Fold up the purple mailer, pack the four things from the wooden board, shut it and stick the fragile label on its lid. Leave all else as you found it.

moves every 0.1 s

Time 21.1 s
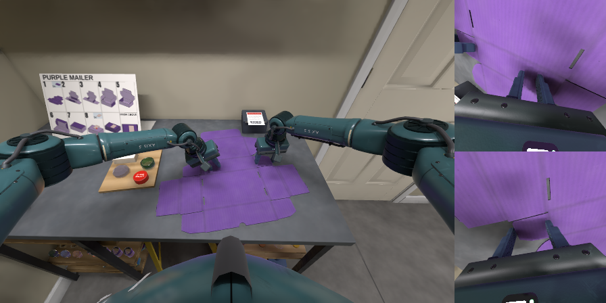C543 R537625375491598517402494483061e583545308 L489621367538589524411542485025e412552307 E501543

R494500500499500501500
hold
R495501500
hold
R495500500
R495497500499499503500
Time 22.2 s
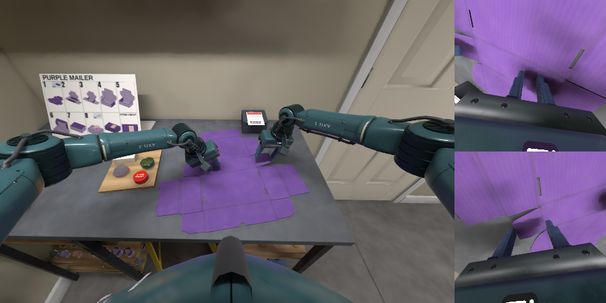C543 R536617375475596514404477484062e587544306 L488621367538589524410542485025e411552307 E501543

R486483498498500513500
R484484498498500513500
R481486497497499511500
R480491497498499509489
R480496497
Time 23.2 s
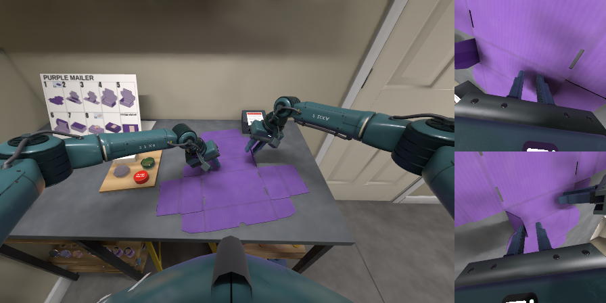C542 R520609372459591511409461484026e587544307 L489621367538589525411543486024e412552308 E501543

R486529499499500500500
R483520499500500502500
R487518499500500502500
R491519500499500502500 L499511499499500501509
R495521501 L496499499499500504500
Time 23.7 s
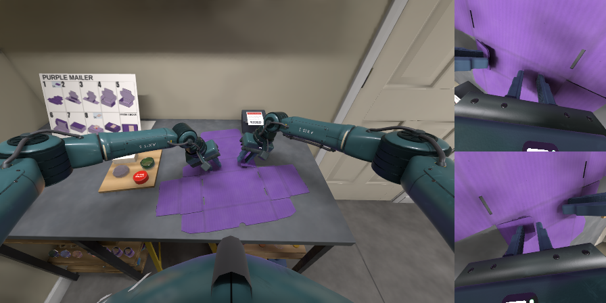C543 R513619371457590510410459485025e581550308 L489621367538589524411542485028e412552307 E501543

R497522501500500501500e494509499 L487488497498500508518
R499516500e497504499 L474486496498500512500
R499515499 L464488495498500514516
L457498494497500516500
L458503495497500515500
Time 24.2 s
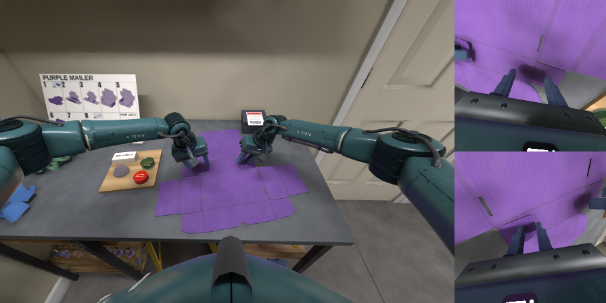C543 R513622371456589511411458485024e580551308 L471616364514597521403518484058e407544307 E501543

L465506496497500512500
L472509497498500508500
L485513499499500504500
L495516500
L501516501
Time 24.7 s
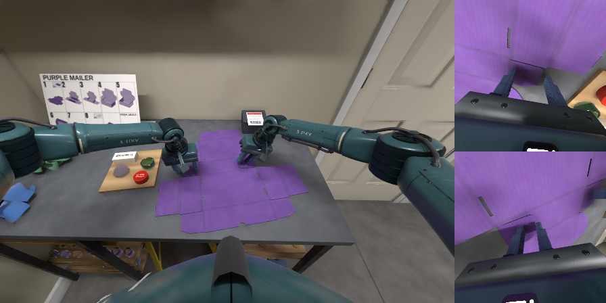C543 R513622371456589511411458485024e580551308 L462622362504598519402507484058e404544306 E501543

L502514502
L502509502
hold
hold
L502503502
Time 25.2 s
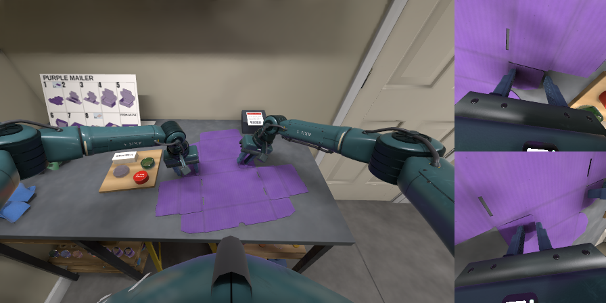C542 R513622371456589511411458485024e580551308 L462624362503598519402506483058e406545306 E501543

L504501502
L507501503
L508501503
L507501503
L508501503
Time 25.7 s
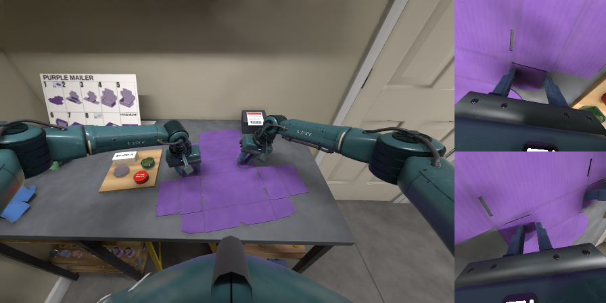C542 R513622371457589511410458485025e580551308 L464623362503598518402506483060e407545307 E501543

L508501503
hold
hold
L507497503500501496500
L506492502501501494500
L507487502502500490500
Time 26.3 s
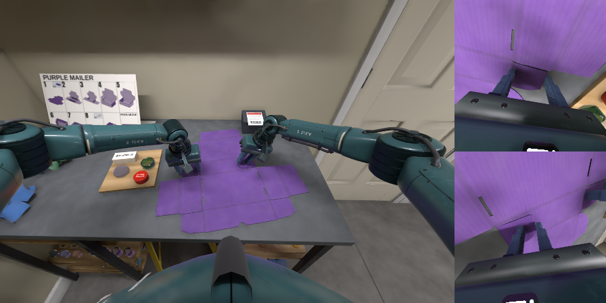C543 R513622371457589511410458485024e580551308 L464622362505598518402508483060e406545306 E501543

L508485503502500488500
L510484503502501487500
L512483503503501486500
L515482504503500486500
L517483504502500487500e492497495
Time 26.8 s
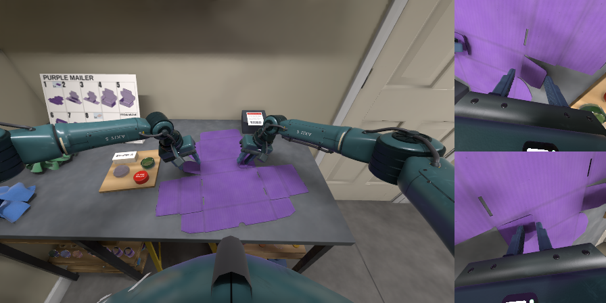C542 R513622372457589511410458485025e580551308 L466612363524594522405528484060e398543302 E501543

L520486505502501488500
L520491505501501490490
L520496505
L518503504500500497479
L518509504
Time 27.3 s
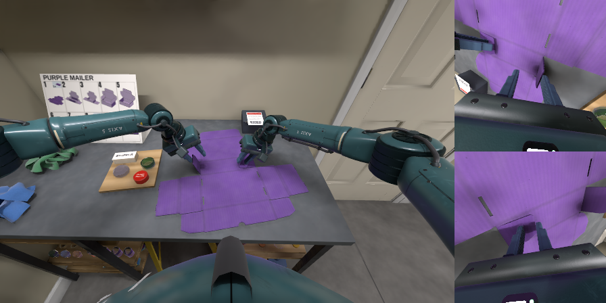C542 R513621372456589511410458485024e580551308 L474604364535591524409539485041e399542303 E501543

L517514504500500500485
L517520504
L516524504
L513529504498500500500
L516520505500500498500
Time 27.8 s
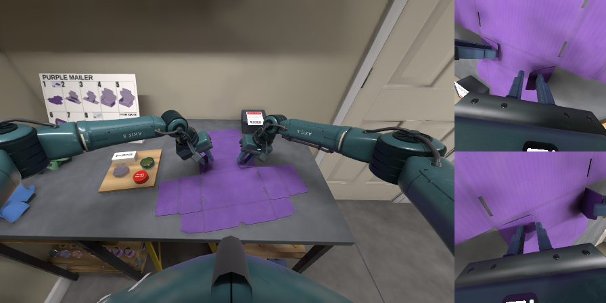C543 R513621371456589511411458485024e580551308 L483612366535591523409539485026e407546306 E501543

L513518504501500498500
L509519503501500498500
L505521503500500498500
L503522502
L501516502
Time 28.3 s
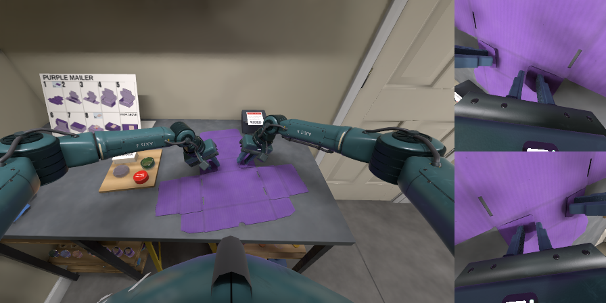C542 R513621371456589511410458485024e580551308 L488620367538589524411542485025e410551307 E501543

L501515502
hold
hold
R501500499499500499500 L499502501499500501500
R504487500499500498500 L497489501499500503500
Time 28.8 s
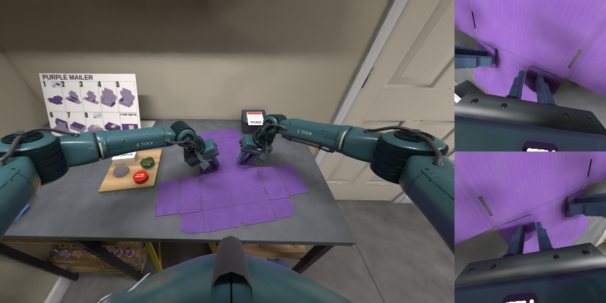C543 R513620370458590510410459485025e580550307 L488619366537590523410541484025e411550307 E501543

R511478501501500493500 L491480500499500507500
R515475502503500489505 L487476498499500511504
R517482503502500485500 L483482497498500515500
R520488502502500483510 L481488494497500517507
R522493489502500486500 L483493483497500514500
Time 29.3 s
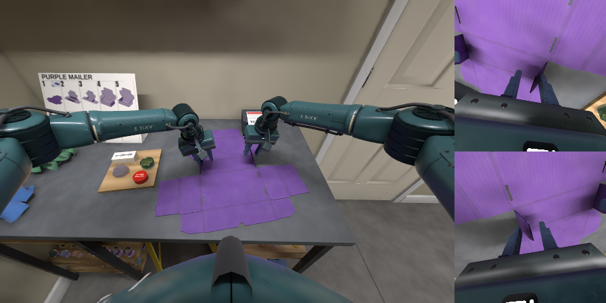C543 R522611371480597514403483483036e581539308 L479610363514597520403517483036e412541309 E501543

R522498474502500490506 L489498469498500510500e492487497
R521503463501500494500 L501503459500500503500e488492495
R520507457500500498506 L513506456501500496497
R522509454500500499500 L520508455501500491500
R525509455500500499506 L524508455501500489496
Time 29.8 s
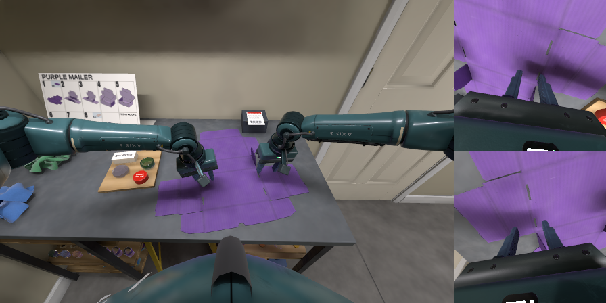C543 R534613349488598516402491483052e598534301 L484612341517596521404521484030e406539306 E501543

R526510456 L525508455502500488500
R525510456499500499506e530496476 L525508455502500488496
R526510455 L525508455502500488500
R524508459500500499500 L523507459501500489500
R515506474 L515505475500500493500
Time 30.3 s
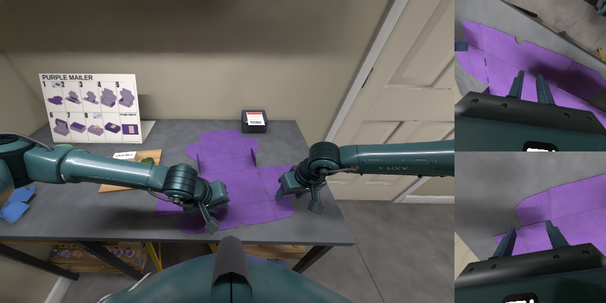C543 R547617328490598516402492483060e614533287 L496616319536590524410540485026e403548303 E501543

L505502492500500497500
R500502500499500499500
hold
R500500500
hold
R499505501 L499505501
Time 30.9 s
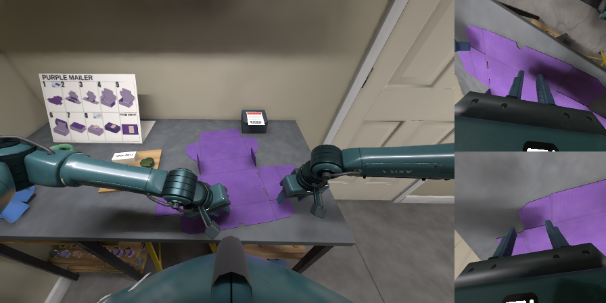C543 R548618326490598516402493483060e615534286 L497616317538589524411542484026e402550303 E501543

R497514501 L498513501
R496518500 L498518500
R497516499 L498519500
R498511500 L499515500
L499513500
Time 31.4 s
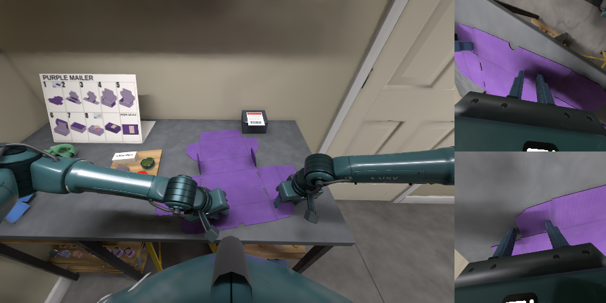C543 R547625326491598516402494483060e613537289 L496622318539589525411543485024e402553302 E501543

hold
hold
R498502500
R497501500 L500512500
R494500500
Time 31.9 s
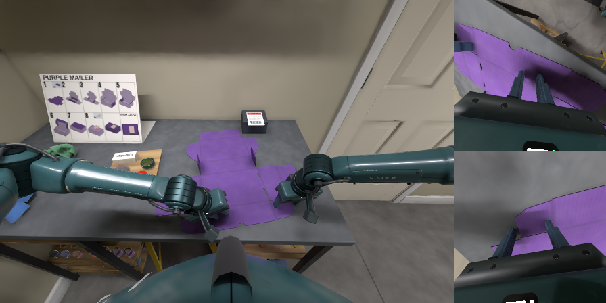C543 R547625326492598516402494483061e613537289 L496622318538589524411543485024e402553302 E501543

R492500499
R492501500
R494501500
hold
R495500500
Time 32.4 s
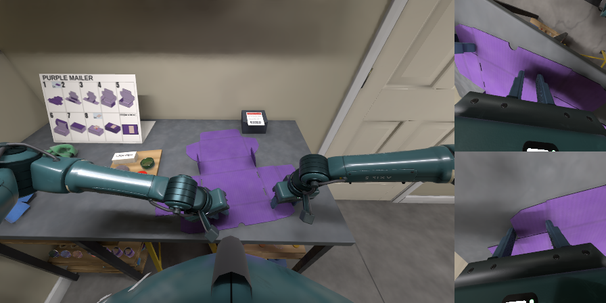C543 R544625325492598516401495484062e611538290 L496622318538589524411542485024e402553302 E501543

hold
hold
R495496500500500504500
R495492500499500506500
R494488500498499509500
R493485500498499512500
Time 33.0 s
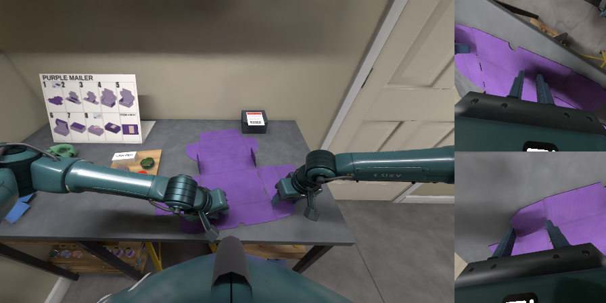C543 R544621325484598515402487484062e614537288 L496622318538589524411542485024e402553302 E501543

R491483499498500514500
R489482499498500514500
R486482498498499513500
R483482498498499513500
R481485497498499512500
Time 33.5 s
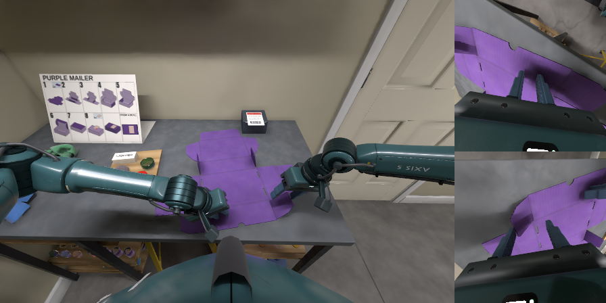C543 R541612325467594512406469484062e619535281 L496622318538589524411542485024e402553302 E501543

R480489497498499510488
R480496497499500507500
R481502497499500504481e495500508
R482508498e491500512
R482514498499499501485
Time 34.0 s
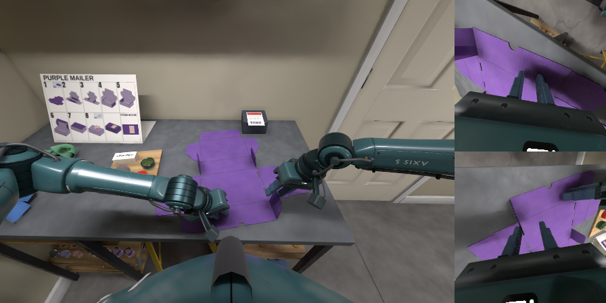C542 R532606324459591511409461485030e618534283 L496622318538589525411543485024e403553303 E501543

R482520498
R483524498
R487528499499501500500
R484519499500500502500
R487517499500500502500
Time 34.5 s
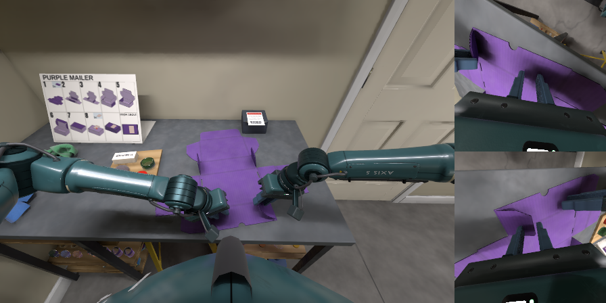C543 R523616322458590510410460485026e612538290 L496622318538589524411542485024e402553302 E501543

R491518500500500502500 L499510500500500501510
R495520500500500502500 L495498499499500504500
R498521500 L488486498498500508521
R499516500 L474484496497500512500
L464488495497500514515
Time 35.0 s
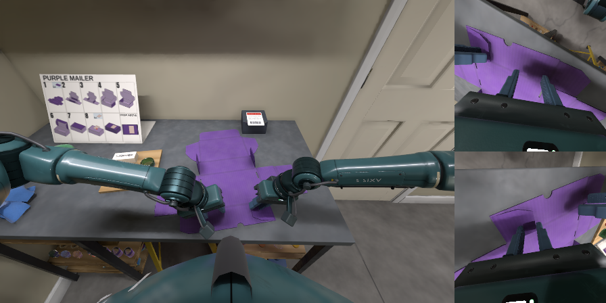C542 R521622322456589511411458484025e610543292 L488617316526594522406529484050e402548303 E501543

L458498494497500516500
L458503494497500516500e490485496
L463505495498500513500
L472508496498500508500
L484512498499500504500
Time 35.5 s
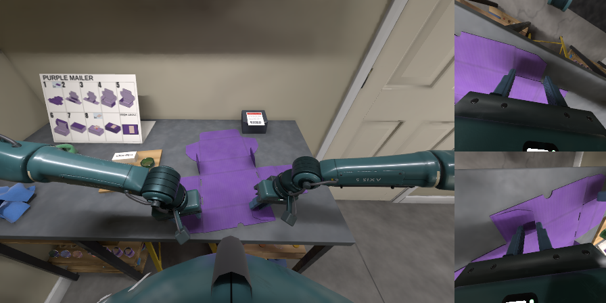C543 R521621322457589511410458484025e610542292 L470619313505598519402508483058e396542300 E501543

L496515501
L502515502
L502513502
L501508501
hold
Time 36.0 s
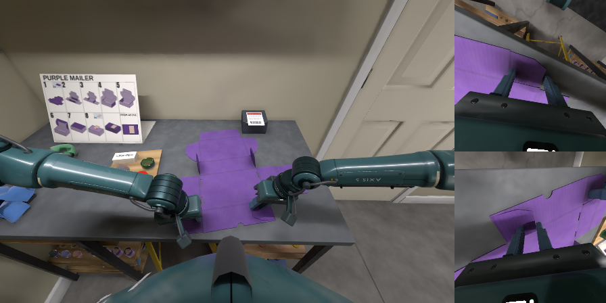C542 R521621322457589511410458484025e610542292 L470624313504598519402507483058e397545300 E501543

L500504501499500500500
hold
hold
L502502502
L503501502
L506501502
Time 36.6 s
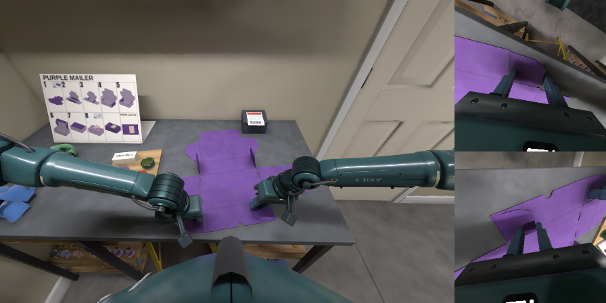C543 R521621322457589511410458484025e610542292 L470624313503598518402506483058e397545301 E501543

L508501503
L507501503
L508501503
L508501503
hold
L508501503
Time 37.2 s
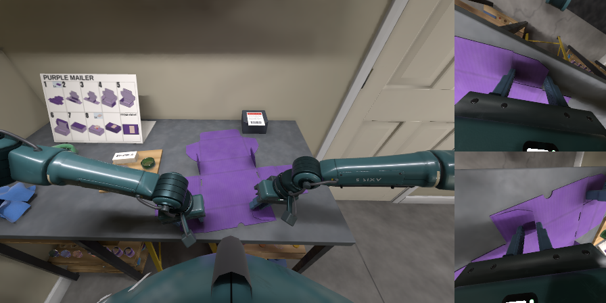C542 R521621322457590511410459484025e610542292 L472624313502598518402505483059e400545302 E501543

hold
L508500503
L507497503501500496500
L507492503501500493500
L507487503502501490500
L508485503503501487500
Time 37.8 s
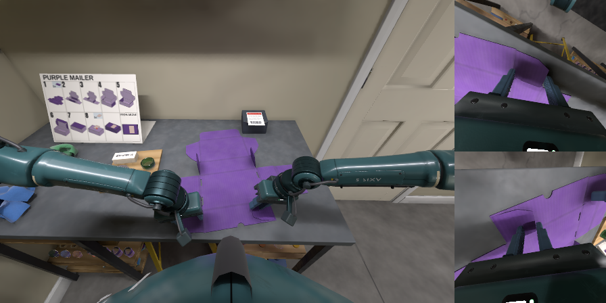C543 R521621322457590511410459484025e610542292 L472620313509598519402513483060e396544300 E501543

L510483503503500486500
L513482504502500486500
L516482504502500486500
L518482505503500486507
L520485505502500487500
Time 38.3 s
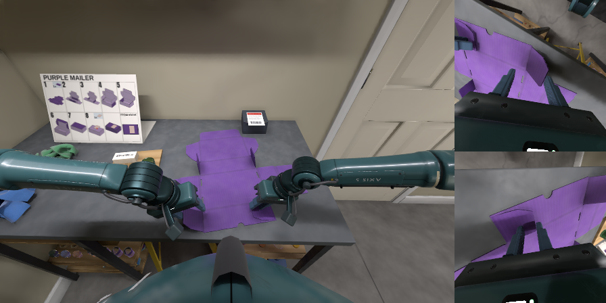C542 R521621322457590511410459484025e610542292 L476610314528593523407532484060e388541293 E501543

L521489505502501488490
L520496505
L519502505500500495480e510503509
L518509505500500498500e514503513
L517515505500500500485e516507514
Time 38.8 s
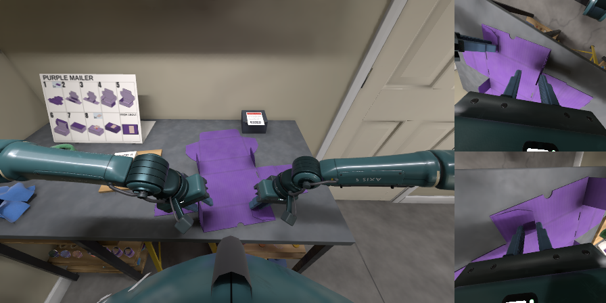C542 R521621322457589511410458484025e610542292 L483605315535590524409539485036e390540296 E501543

L517521505e517515513
L516524505e519516512
L514528505499499500500
L516518505500500497500
L513518504500500497500
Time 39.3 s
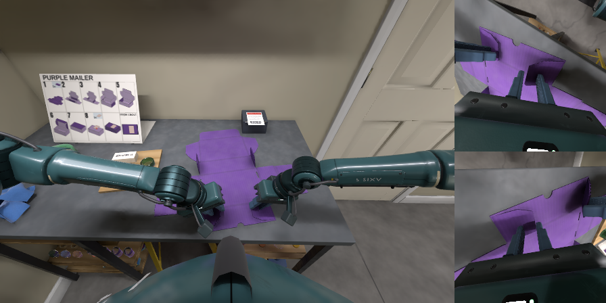C543 R521621322457589511410458484025e610542292 L493615317536590524410541485026e399547302 E501543

L509518503500500498500
L505520502
L503522502
L501516501
hold
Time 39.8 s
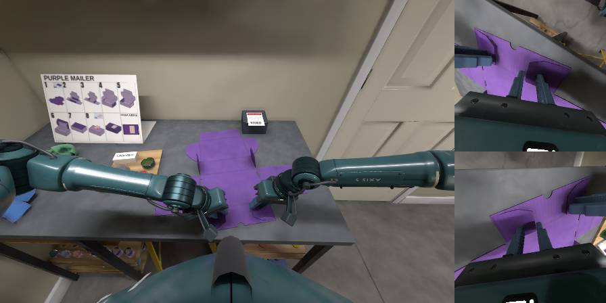C542 R521622322457589511410459484025e610543292 L495621318538589525410542485025e402552303 E501543

hold
R501501500499500500500 L499501501
R505488501499500498500e504489498 L497488501499500502500
R510479502501500493500e502482500 L492479500499500507500
R514477502503500489504e500478502 L487478497498500511504
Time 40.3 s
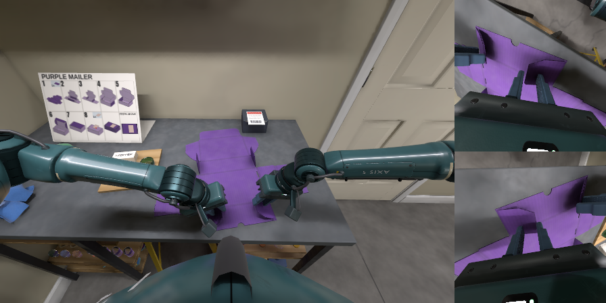C543 R524615322464592511408465484026e610538291 L493614317531592523408535484026e402547303 E501543

R517483503503500486500 L482483497498500515500
R520488503504501484500 L480486497497500517505
R520494501510502486500 L479489497497500515500
R518500498518502489500 L481490497498500512516
R514504497522502493500 L490481498499500508500
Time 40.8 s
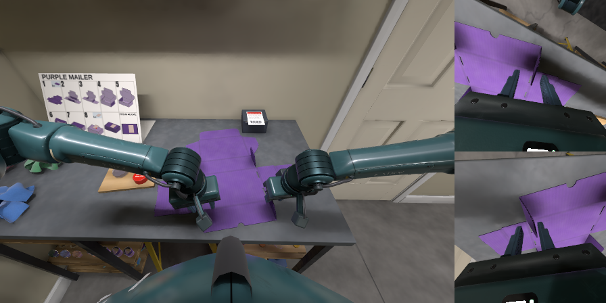C543 R534611322487594532402492483030e610531291 L483607315506598519402509483047e405537306 E501543

R510505497522502496500 L500472501499497504540e505480503
R506505497523501498500 L500478509501483499540e502486501
R503504497522500499500 L496490517503468495540e498496499
R500502499514500500500 L494496520503460492538
L494498520503459491500
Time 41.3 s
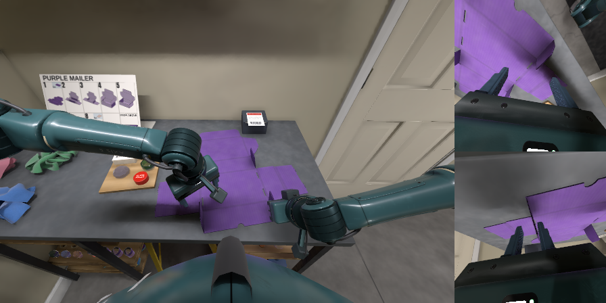C543 R536614321490579560401500483030e611541290 L481599321503597523417515446086e405533306 E501543

L494497521504460491500
R500500500 L494497520504460491500
L494496520504460490500
L494496520504461489500
L494496521505461488500
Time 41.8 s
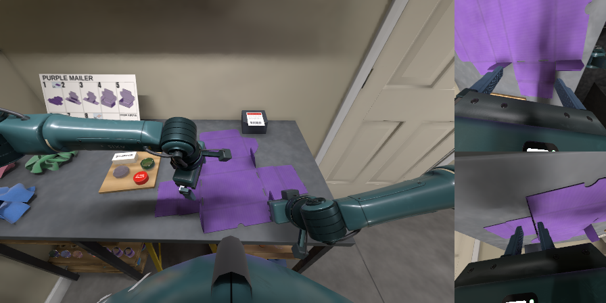C543 R536614321490579561401500483030e611541290 L478597333501595531489531406106e403537305 E501543

L495497518505463488500
L497498511503477493500
L499499504501492498500
hold
hold
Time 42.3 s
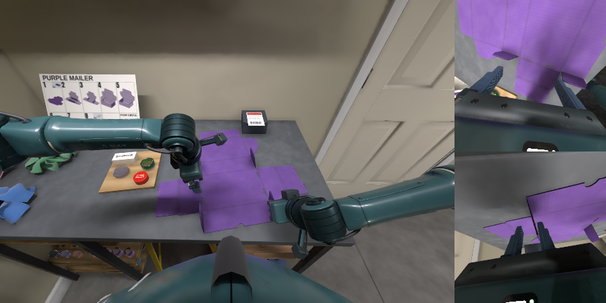C543 R536614321490579561401500483030e611541290 L477596337500594535519534408106e402539304 E501543

R499500500500500500488 L499501499500501500500
R498500499500500500470 L498501499
hold
L500500500
hold
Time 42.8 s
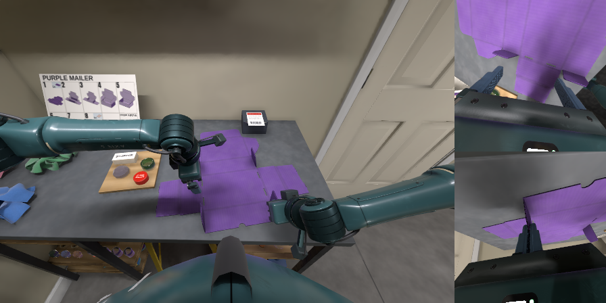C543 R536614320490579561401500483002e611541290 L476596337500594535518534408106e402539304 E501543

hold
hold
R500500501499500500500
R500499504492500499500
R499497507485500497500
R499496509482500497500
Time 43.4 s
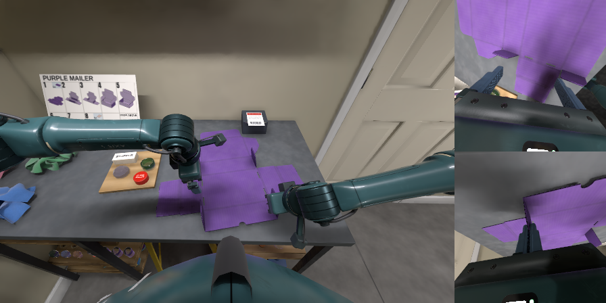C543 R536613322492585551401501483002e610537292 L476596337500594535518534408106e402539304 E501543

R499497509481501497500
R499497509480501497500
R499498508480501496500
R498499508481500497500
R498500509481500497500
